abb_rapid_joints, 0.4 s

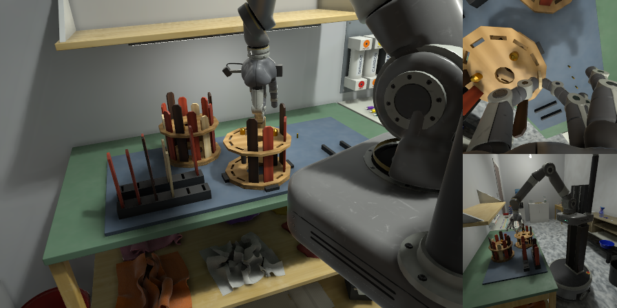R joints -4 34 -21 103 1 48 10, 605 -141 166, 6 -7 -100, 69 -72 9, 1, tips 0 -13 175, 30 95 176, 0 11 178, -30 96 176. Torso joints 784. Base. Camera -137 426 521, 76 -46 -46, -55 -84 -6
MoveAbsJ [-3.6,34.0,-21.0,103.3,0.6,47.8,10.2], vmax, fine, tool0;
g_MoveTo 1.4;
Set_thumb [0.0,-13.3,175.3];
Set_index [30.3,95.1,175.9];
Set_middle [0.0,11.4,178.0];
Set_ring [-30.3,95.6,176.0];
Set_torso [783.8];
Set_base [0.0,0.0,0.0];

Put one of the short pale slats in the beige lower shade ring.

MoveAbsJ [-5.1,32.0,-22.4,102.7,-1.2,51.1,11.8], vmax, fine, tool0;
g_MoveTo 13.7;
Set_thumb [0.0,-22.3,175.5];
Set_index [30.3,102.0,172.5];
Set_middle [0.0,19.6,178.2];
Set_ring [-30.3,103.3,172.0];
